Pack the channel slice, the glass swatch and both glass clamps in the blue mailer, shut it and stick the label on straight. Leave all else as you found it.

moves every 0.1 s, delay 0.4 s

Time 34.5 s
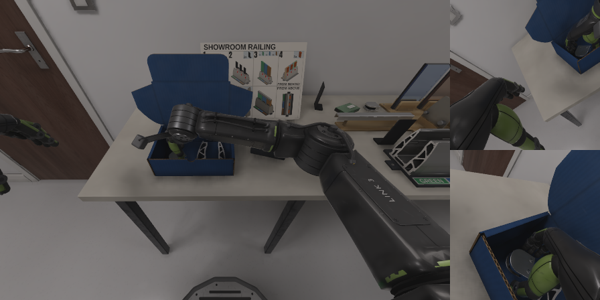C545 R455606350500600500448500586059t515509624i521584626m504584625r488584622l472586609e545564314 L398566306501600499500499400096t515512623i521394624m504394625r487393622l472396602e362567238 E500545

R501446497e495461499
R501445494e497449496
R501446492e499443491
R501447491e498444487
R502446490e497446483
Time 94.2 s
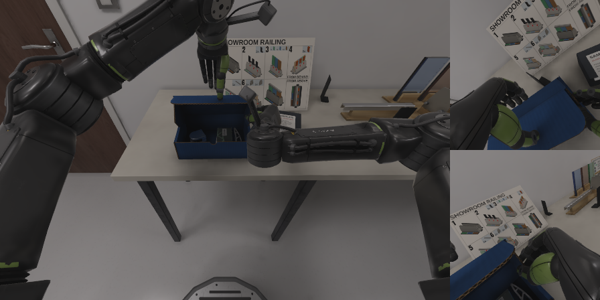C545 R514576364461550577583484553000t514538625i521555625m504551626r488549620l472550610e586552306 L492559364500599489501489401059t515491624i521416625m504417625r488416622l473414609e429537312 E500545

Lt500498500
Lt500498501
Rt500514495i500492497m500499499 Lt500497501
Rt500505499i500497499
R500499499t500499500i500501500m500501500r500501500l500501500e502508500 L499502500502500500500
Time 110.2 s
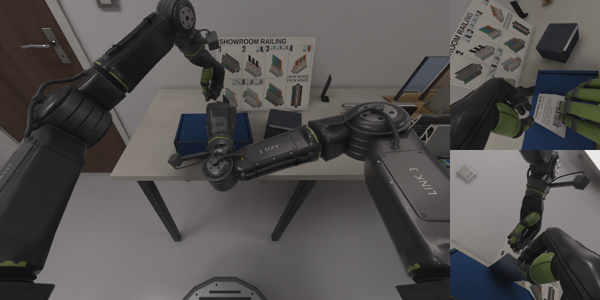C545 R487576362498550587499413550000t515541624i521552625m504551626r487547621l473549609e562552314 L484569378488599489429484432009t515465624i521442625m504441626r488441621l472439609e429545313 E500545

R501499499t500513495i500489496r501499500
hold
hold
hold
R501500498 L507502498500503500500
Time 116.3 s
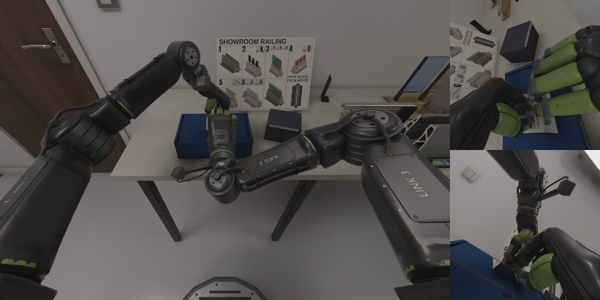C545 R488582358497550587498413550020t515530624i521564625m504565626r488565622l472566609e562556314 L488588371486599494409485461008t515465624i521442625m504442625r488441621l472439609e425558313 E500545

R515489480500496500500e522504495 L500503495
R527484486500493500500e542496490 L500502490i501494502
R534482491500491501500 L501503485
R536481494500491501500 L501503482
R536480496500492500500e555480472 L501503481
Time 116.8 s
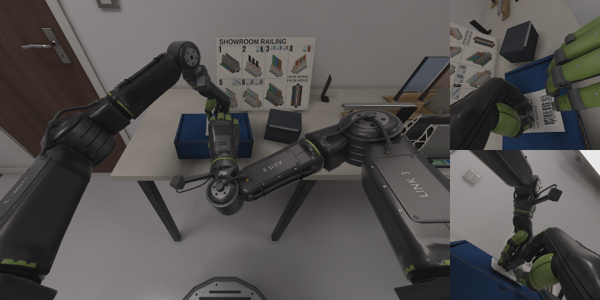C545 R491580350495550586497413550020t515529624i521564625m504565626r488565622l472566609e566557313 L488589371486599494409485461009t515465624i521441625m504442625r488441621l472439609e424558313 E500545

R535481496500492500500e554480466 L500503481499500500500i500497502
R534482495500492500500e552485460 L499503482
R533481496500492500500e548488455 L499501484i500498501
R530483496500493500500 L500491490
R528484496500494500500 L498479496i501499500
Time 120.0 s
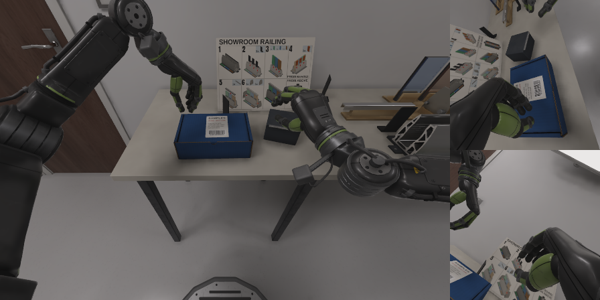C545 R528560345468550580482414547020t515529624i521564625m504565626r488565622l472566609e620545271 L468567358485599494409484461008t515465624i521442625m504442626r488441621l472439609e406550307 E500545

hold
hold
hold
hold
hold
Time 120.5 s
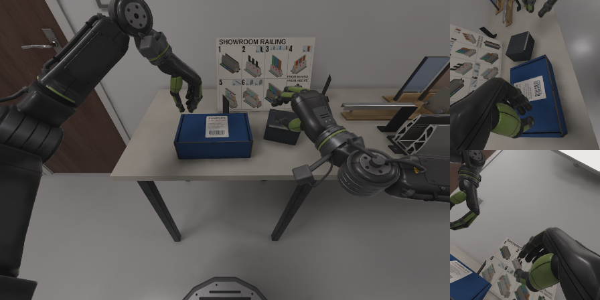C545 R528560345468550580482414547020t515529624i521564625m504565626r488565622l472566609e620545271 L468567358485599494409484461008t515465624i521442625m504442626r488441621l472439609e406550307 E500545

done
